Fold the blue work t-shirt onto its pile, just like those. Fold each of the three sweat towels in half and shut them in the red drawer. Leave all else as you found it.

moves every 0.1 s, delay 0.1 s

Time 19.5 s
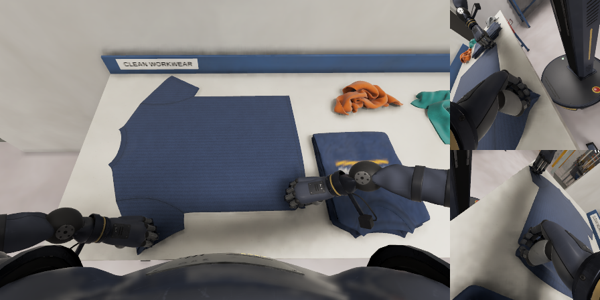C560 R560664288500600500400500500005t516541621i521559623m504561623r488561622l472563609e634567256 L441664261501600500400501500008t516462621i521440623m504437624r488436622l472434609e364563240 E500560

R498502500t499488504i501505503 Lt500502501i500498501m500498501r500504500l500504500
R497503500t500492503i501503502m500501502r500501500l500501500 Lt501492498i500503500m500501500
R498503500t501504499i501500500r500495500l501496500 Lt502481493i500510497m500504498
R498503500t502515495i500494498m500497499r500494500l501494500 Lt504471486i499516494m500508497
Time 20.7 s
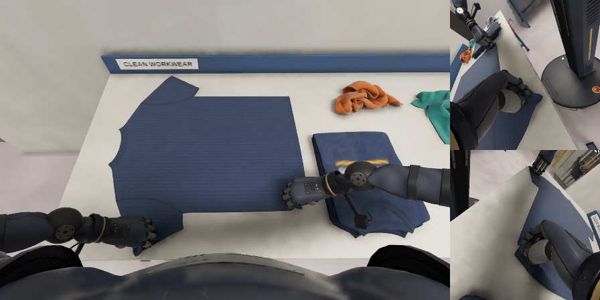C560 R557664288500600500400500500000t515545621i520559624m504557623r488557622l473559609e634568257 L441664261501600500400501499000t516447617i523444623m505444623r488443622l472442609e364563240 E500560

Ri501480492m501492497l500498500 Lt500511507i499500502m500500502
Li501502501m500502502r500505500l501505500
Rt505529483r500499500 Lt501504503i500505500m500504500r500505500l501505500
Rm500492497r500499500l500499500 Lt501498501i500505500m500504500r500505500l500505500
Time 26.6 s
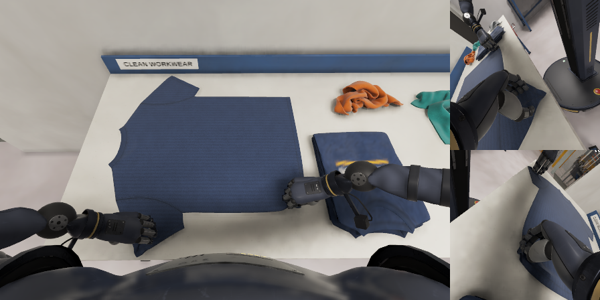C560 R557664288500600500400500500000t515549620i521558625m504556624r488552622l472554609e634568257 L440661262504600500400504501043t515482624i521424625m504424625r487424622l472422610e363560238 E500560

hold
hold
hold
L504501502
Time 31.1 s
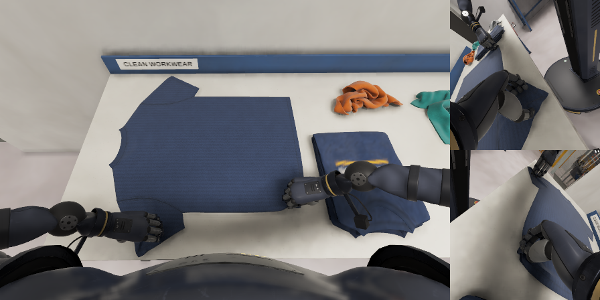C560 R557664288500600500400500500000t515549620i521559625m504556624r488552622l472554609e634568257 L443664264505600500400505500047t514485624i521423625m504423625r487423622l472421609e364564241 E500560

Lt501484498i500507499m500502500
Lt502479496i500509498m500504499
L501503500t502485497i500507499m500504499r500503500l500503500
Lt501495500i500503500m500504500r500504500l500504500
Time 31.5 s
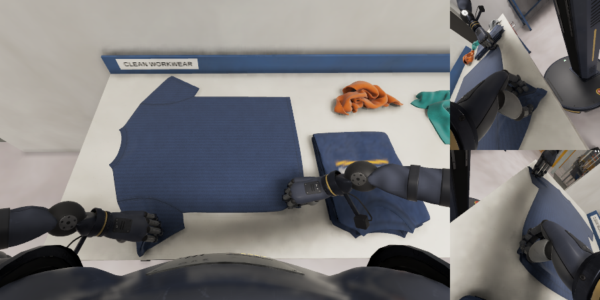C560 R557664288500600500400500500000t515549620i521558625m504556624r488552622l472554609e634568257 L443664264504600500400504500025t515468622i521431624m504425624r487427622l472425609e364564241 E500560

Lt500503502r500505500l500505500
L501502500t500505502i500499501r500504500
L500503500m500502500r500504500l501504500
Lt500505501
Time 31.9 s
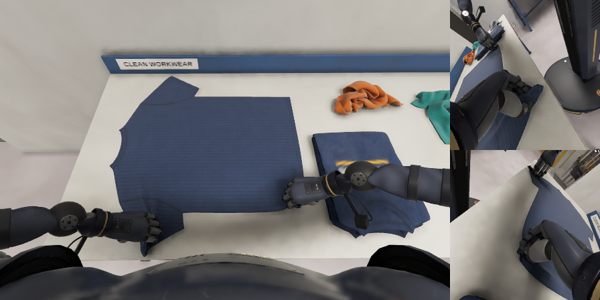C560 R557664288500600500400500500000t515549620i521559625m504556624r488552622l472554609e634568257 L443664264505600500400505500022t516467622i521433624m504428625r487432622l472430609e364564241 E500560

hold
Lt499506501
Lt499508502i500497500m500499501r500497500l500497501
Lt499511502i500495500m500498500r500493500l500493501
Lt500512502m500497500r500492500l500492500
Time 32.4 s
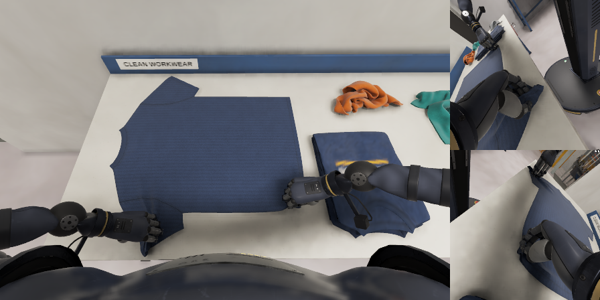C560 R557664288500600500400500500000t515549620i521559625m504556624r488552622l472554609e634568257 L443664264505600500400505500023t515468622i521432625m504430625r487434622l473432609e364564241 E500560

Lt500513502i500496500m500497500
Lt500513503i500498501
L498503500i500501501m500501501r500501500l500501500
L498503500t500506501i500499500m500499500r500504500l500503500
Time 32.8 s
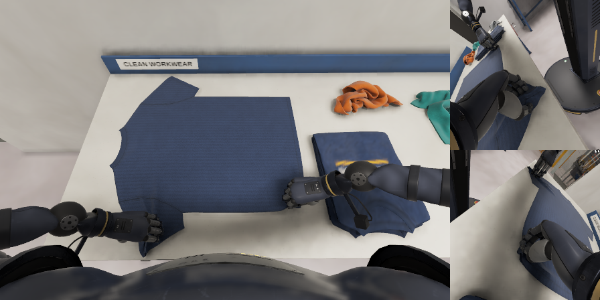C560 R557664288500600500400500500000t515549620i521559625m504556624r488552622l472554609e634568257 L443664264505600500400505500033t515474623i521426625m504426625r487426622l473424609e364564241 E500560

Lt501497500i500503499m500501500r500506500l500505500
Lt501493499i500504499m500502499l500505500
L499503500t501488498i500507499m500504499
Lt502483496i500509499m500505499
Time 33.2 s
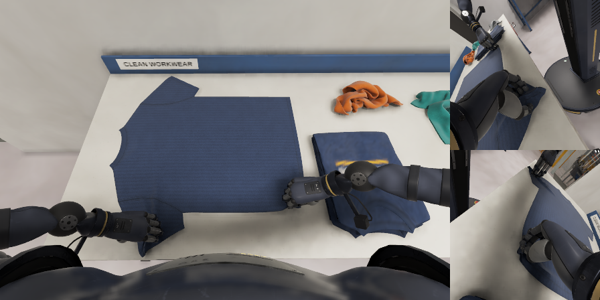C560 R557664288500600500400500500000t515549620i521559625m504556624r488552622l472554609e634568257 L443664264505600500400505500030t515473623i521429625m504427625r487431622l473429609e364564241 E500560

L501502500t502484495i500508498m500505499r500501500l500501500
Lt501491498m500505500r500503500l500503500
L500502500t500501501i500501500m500503500r500504500l500504500
L500503500t499506503i500499501m500501501
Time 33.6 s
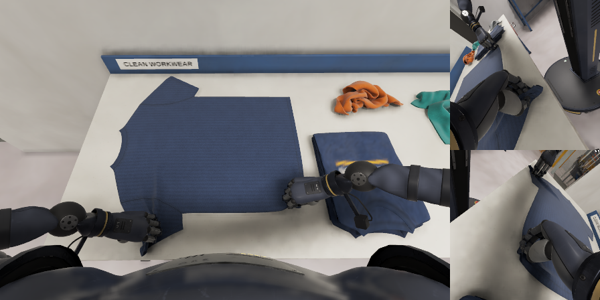C560 R557664288500600500400500500000t515549620i521559625m504556624r488552622l472554609e634568257 L443664264505600500400505500006t517456620i521438623m504434624r487434622l473432609e364565241 E500560

L500503500t499507503r500503500l500503500
L499504500t499507502i500497501
L499504500r500502500l500502500
Lt499507502i500497501
Lt499507502
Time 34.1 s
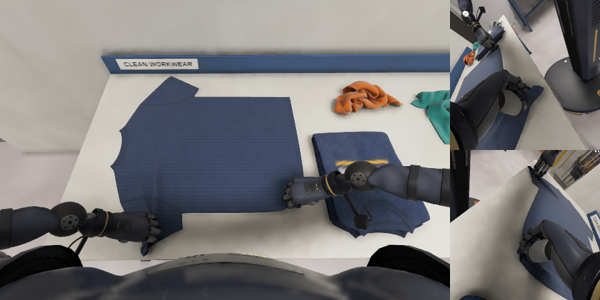C560 R557664288500600500400500500000t515549620i521559625m504556624r488552622l472554609e634568257 L443664264505600500400505500010t516460621i521437624m504435624r487438622l472436609e364565241 E500560

L499503500t499509502i500497501r500498500l500498500
Lt499511503m500499501r500496500l500496500
Lt499511503i500497501l500496500
Lt500505502m500499501r500502500l500502500
Lt500498500i500501500m500501500
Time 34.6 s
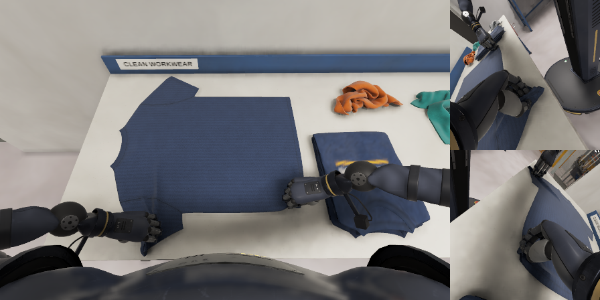C560 R557664288500600500400500500000t515549620i521559625m504556624r488552622l472554609e634568257 L443664264505600500400505500014t515464622i521435625m504434625r487435622l472433609e364565241 E500560

Lt501493498i500505499m500502499
Lt501492498m500503499
Lt501489496i500507498m500504499
Lt501490497i500506499r500501500l500501500
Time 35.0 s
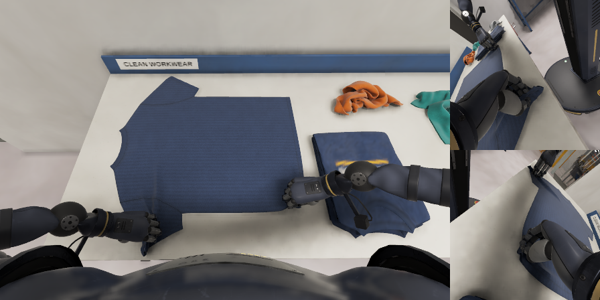C560 R557664288500600500400500500000t515549620i521559625m504556624r488552622l472554609e634568257 L443664264505600500400505500005t516457621i521439624m504437624r487438622l472436609e364565241 E500560

L498503500t501491497i500506499m500503500r500502500
Lm500503500l500501500
Lt501490496i500507498m500504499r500502500l500502500
L498504500m500504499r500502500l500502500
hold
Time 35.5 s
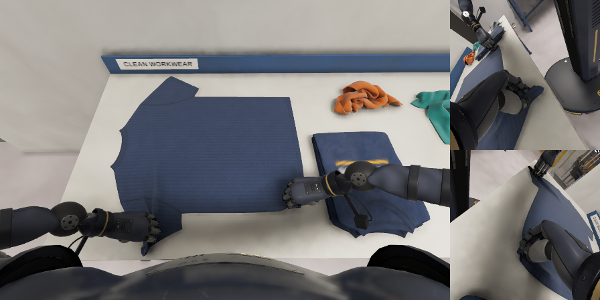C560 R557664288500600500400500500000t515549620i521559625m504556624r488552622l472554609e634568257 L443664264506600500400506500003t516456621i521440624m504439624r487441622l472439609e364565241 E500560

hold
Li499508498
hold
Lm500504499l500501500
Lt501489496r500501500
hold
hold
Lt501488495r500501500l500501500
Li500509497m501504499
hold
hold
Lm500504499r500501499
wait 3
R501499501 L498500500
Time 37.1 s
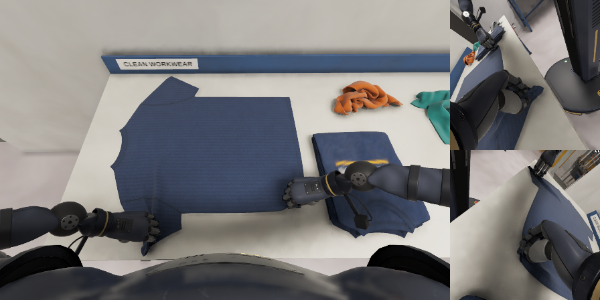C560 R557664288500600500400500500000t515549620i521559625m504556624r488552622l472554609e634568257 L443664264506600500400506500002t516456622i521440624m504439624r487442621l472441609e364565241 E500560

R501497501 L498495501
R502493502 L499487503
R503489503 L499480505
R503488503 L499477507
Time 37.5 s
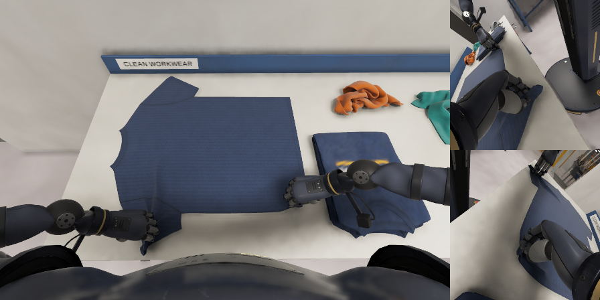C560 R558662288500600500400500500000t515549620i521559625m504556624r488552622l472554609e635567256 L443660264505600500400505501002t516456622i521440624m504440624r487442621l472441609e364563240 E500560

R502489504 L499477508
R502490506 L499478511
R502490507 L499478514
R503490508 L499479515
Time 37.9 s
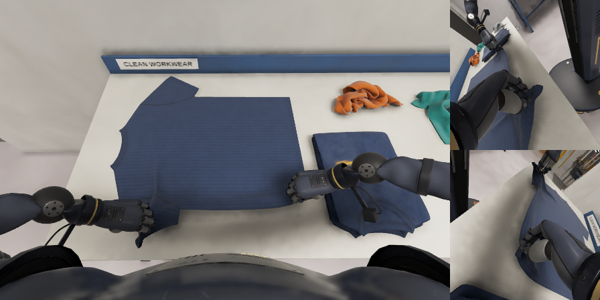C560 R559657291500600500400500500000t515549620i521559625m504556624r488552622l472554609e635565255 L443650269505600500400505500002t516456622i521440624m504440624r487442621l472441609e363557238 E500560

R502491508 L499479517
R502492509 L499481519
R502493510 L499483519
R502494511 L499486520
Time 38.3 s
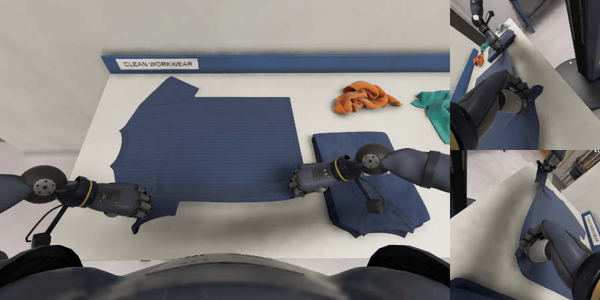C560 R560653294500600500400500500000t515549620i521559625m504556624r488552622l472554609e636563255 L442642277505600500400505500002t516456622i521440624m504440624r487442621l472441609e363554238 E500560

R502494510 L500488520
R501494510 L500489521
R501495511 L500489521
R501496511 L500490522
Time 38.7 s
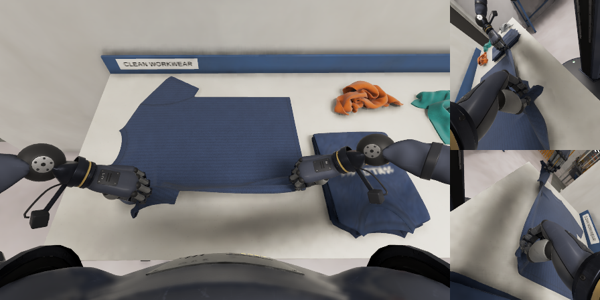C560 R561650300500600500400500500000t515549620i521559625m504556624r488552622l472554609e635563257 L442635287505600500400505500002t516456622i521440624m504440625r487442621l472441609e363556241 E500560

R501496511 L500490523
R501495511 L500491524
R501495512 L500492525m500504498
R502497513 L500493525
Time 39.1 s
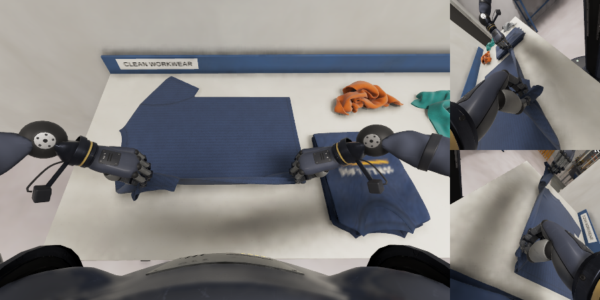C560 R561648305500600500400500500000t515549620i521559625m504556624r488552622l472554609e635563259 L442631297505600500400505500002t516456622i521440624m504440625r487442621l472441609e364560246 E500560

R501497513 L500494526
R501498512 L500496526
R501498511 L500497524
R500499508 L500498517
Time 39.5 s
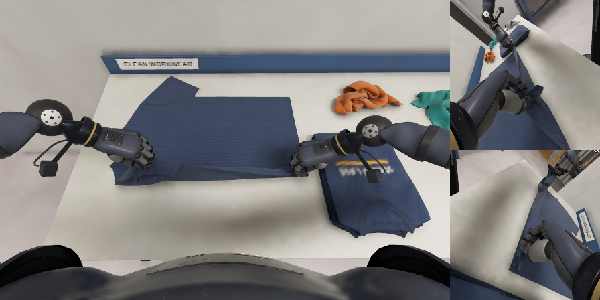C560 R562647310500600500400500500000t515549620i521559625m504556624r488552622l472554609e633564261 L442629308505600499400505500002t516456622i521440624m504440624r487442621l472441609e367565253 E500560

R500499505 L500499511
L500499506e501498505
hold
R500501500
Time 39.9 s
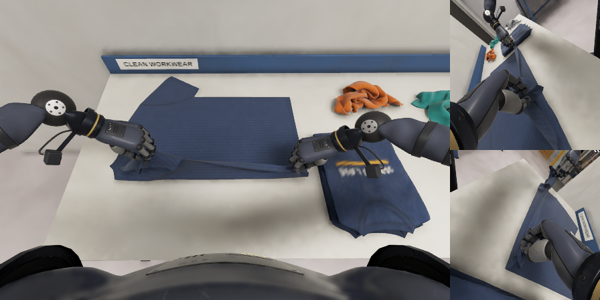C560 R562647311500600500400500500000t515549620i521559625m504556624r488552622l472554609e633564262 L442629311505600500400505500002t516456622i521440624m504440624r487442621l472441609e367565255 E500560

hold
R500500500
hold
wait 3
R500500502499500500500 L500501504
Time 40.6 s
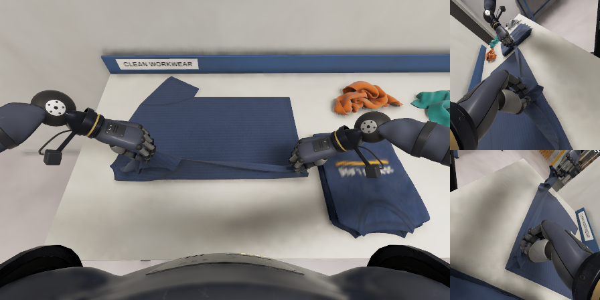C560 R561647311500600500400500500000t515549620i521559625m504556624r488552622l472554609e633564262 L442629311505600500400505500002t516456622i521440624m504440624r487442621l472441609e367565256 E500560

R501501505497500500500 L500502509498500500500
R501502509494500500500 L500504517496500500500
R500503512493500500500e492502517 L500506523495500501500
R500504513492500500500 L500507526495500501500
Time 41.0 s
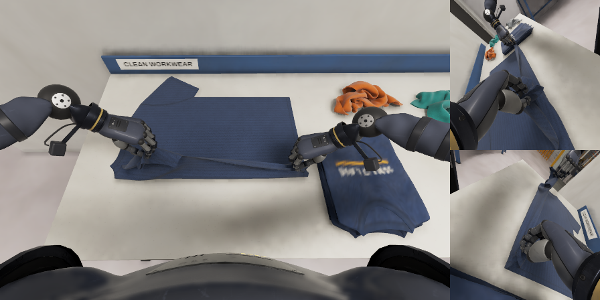C560 R562648315500600493400500500000t515549620i521559625m504556624r488552622l472554609e631565267 L442631318505600495400505500002t516456622i521440624m504440624r487442621l472441609e370569262 E500560

R501504513491500500500 L500509526494500500500
R501504513491500500500 L499510526494500500500
R501505513491500500500 L499511525494500500500
R501505512491500500500 L500512524495500500500
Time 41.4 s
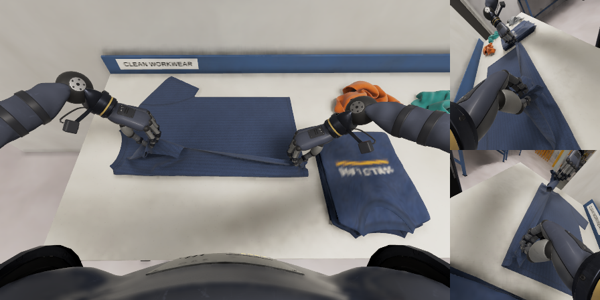C560 R562650320499598479400499500000t515549620i521559625m504556624r488552622l472554609e626568275 L442635329505599485400505500002t516456622i521440624m504440624r487442621l472441609e378574273 E500560

R501505511491500500500 L500513523495499501500
R500506510491500499500 L499513522494500501500
R500507510491500499500 L499514521494500500500
R501507510490500500500 L500517521494500500500
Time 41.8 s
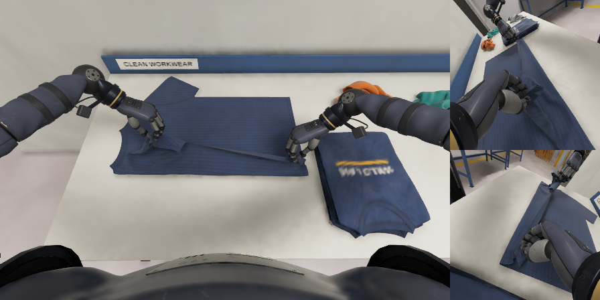C560 R562652324500594465400500500000t515549620i521559625m504556624r488552622l472554609e619572282 L442641338505597476400505499002t516456622i521440624m504440624r487442621l472441609e387579282 E500560

R501507510490500500500 L500518520494500501500
R501508509491500500500 L500520519494500501500
R501509508491500500500 L499521518494500500500
R501509507491500499500 L499521517495500500500
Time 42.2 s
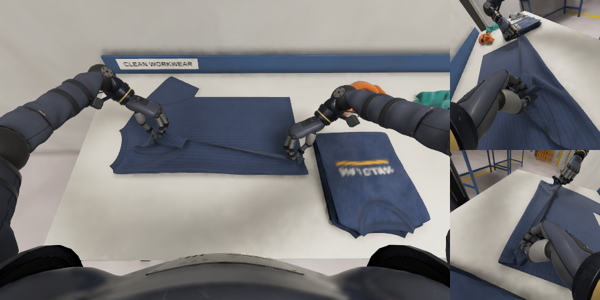C560 R563655327499588452400499500000t515549620i521559625m504556624r488552622l472554609e610577289 L442650346505594467400505499002t516456622i521440624m504440624r487442621l472441609e401583293 E500560

R500507506492500499500 L499519515496500501500
R500505505494500500500 L499515511496500501500
R500504503496500500500 L499510506
L499505503
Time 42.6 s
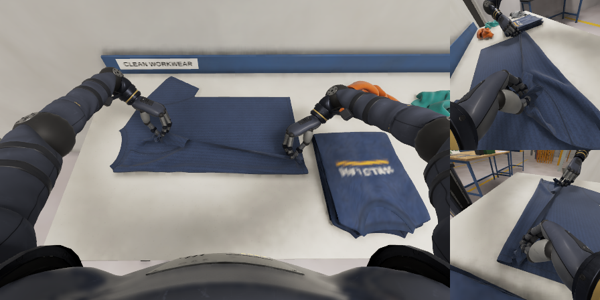C560 R563658329499583444400499501000t515549620i521559625m504556624r488552622l472554609e602581294 L442656351505592461400505499002t516456622i521440624m504439624r487442621l472441609e416585301 E500560

L499502501500500501500
hold
hold
hold
hold
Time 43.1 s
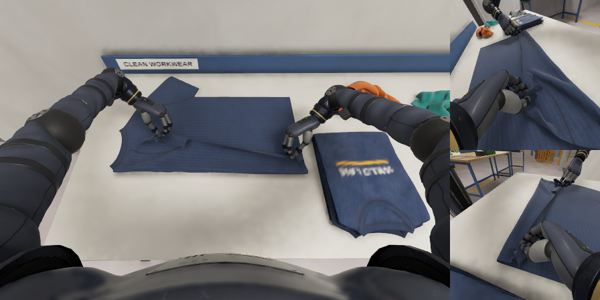C560 R563658329500582443400500500000t515549620i521559625m504556624r488552622l472554609e602581294 L442657351504592461400504499002t516456622i521440624m504439624r487442621l472441609e418585302 E500560

hold
R501498498 L499497498
R501496496 L499494495
R500494493 L499491492
R500493490e511492495 L500490490e474497489
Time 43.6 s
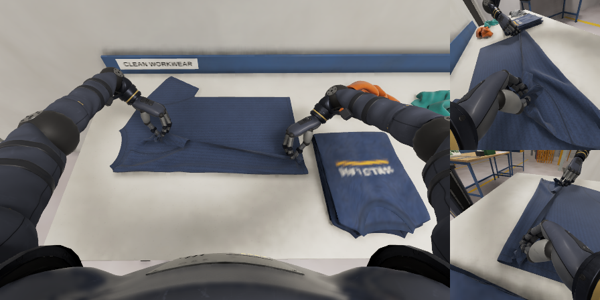C560 R563657328500583444400500500000t515549620i521559625m504556624r488552622l472554609e605580292 L441655350504592461400504499002t516456622i521440624m504439624r487442621l472441609e412585299 E500560

R501494489 L500491489e476496489
R501496489 L500493488e479498489
R501498489 L500497487e482500488
R500500490 L500500487
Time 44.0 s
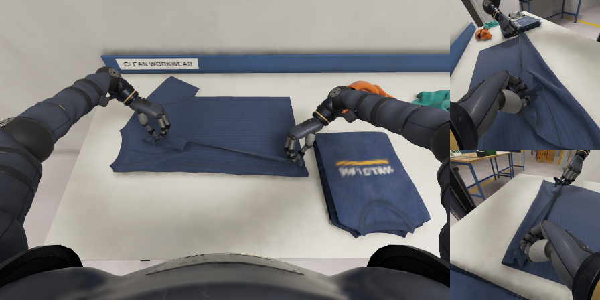C560 R563655324500583444400500500000t515549620i521559625m504556624r488552622l472554609e609577291 L441652346504592461400504499002t516456622i521440624m504439624r487442621l472441609e404584295 E500560

R500503490 L500503487
R500505491 L500505489
R501505494 L500506491
R501504496 L500505494
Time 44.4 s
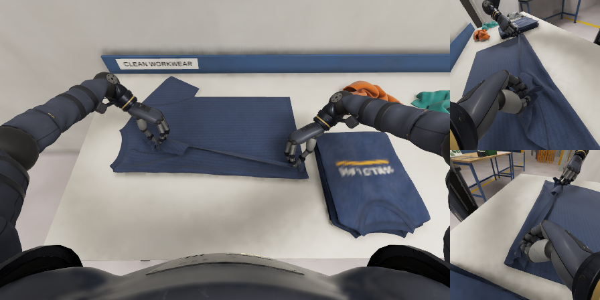C560 R563656320500583444400500500000t515549620i521559625m504556624r488552622l472554609e612578288 L441653340504592461400504499002t516456622i521440624m504439624r487442621l472441609e398585290 E500560

L500503498
R500501499
hold
hold
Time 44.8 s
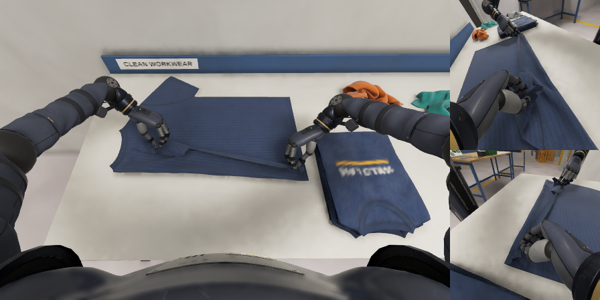C560 R563657319500583443400500500000t515549620i521559625m504556624r488552622l472554609e612578287 L441655339504592461400504499002t516456622i521440624m504439624r487442621l472441609e398585290 E500560

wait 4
R500499499 L500495498
R500498498 L500490496502500500500
R500497497 L499484493504499500500
R500497497 L500478489505499499500
